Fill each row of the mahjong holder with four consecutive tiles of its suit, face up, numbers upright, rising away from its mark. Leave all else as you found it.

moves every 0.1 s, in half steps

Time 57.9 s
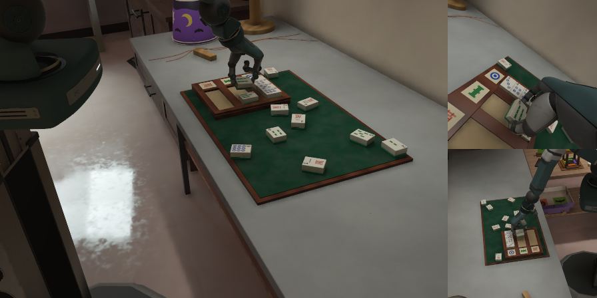C532 R504619531482598510593513534026t515519624i515574625m507545563e450488486

R500528497
R501522499
R503512500
R503506500500500497500
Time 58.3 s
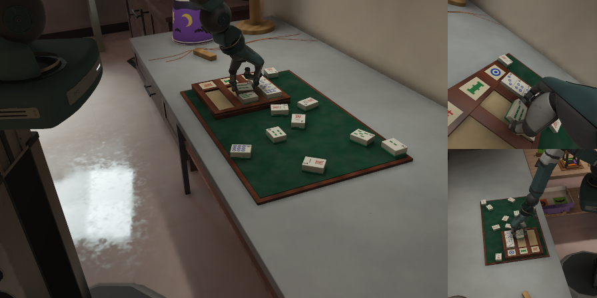C532 R505623531482598510593513534026t515519624i515574625m507545563e453491488

R499506493509500486500
R495506488515500475500
R496504490511500482500
hold
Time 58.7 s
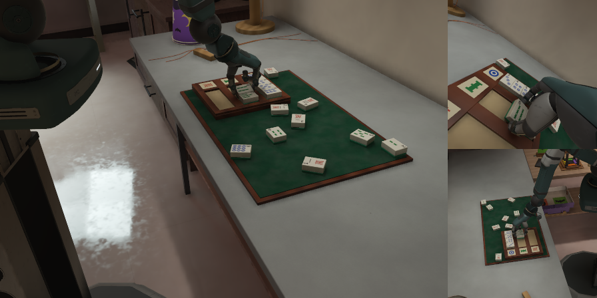C532 R504624529494598517594499535026t515518624i515574625m507545563e454492488

hold
hold
R499504499t501510499i501491499
R499506499t501509499i501492499
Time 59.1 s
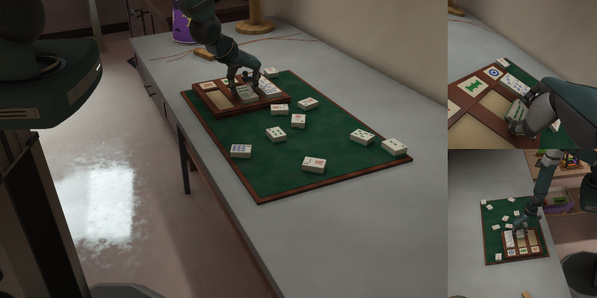C532 R504624529494598517594500535026t515518624i515574625m507545563e454492488

R499508501t501508499i501493499
R497506503t501507499
R497504503i500494499
Rt500506499m500500501
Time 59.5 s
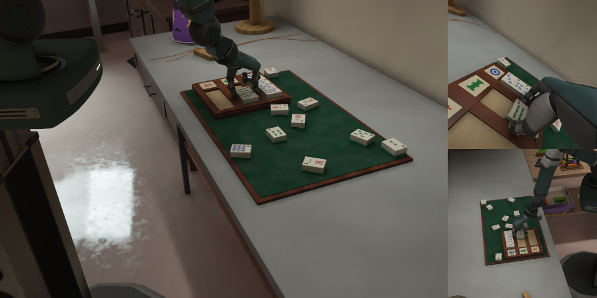C532 R504625529494598517594500535026t515519624i515574625m507545563e454493488

R500502500
Rm500500502
Rt500504500i500496500m500500501
R500500500t500502500i500499500m500500499
Rt500499500i500501500m500500499
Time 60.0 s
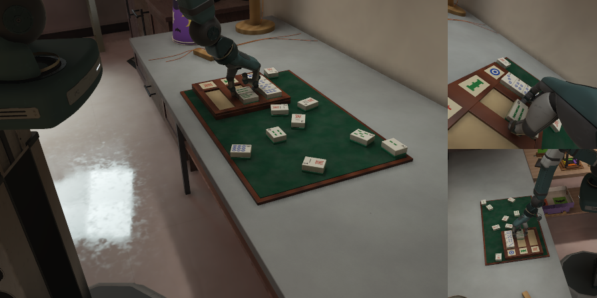C532 R504625529494598517594500535027t515518624i515575625m507545564e454493488

R500500500501500499500t500497500i500503500
R500496500t500495500i500504500
R500486500t500496500
R504476496500500500500m500499502
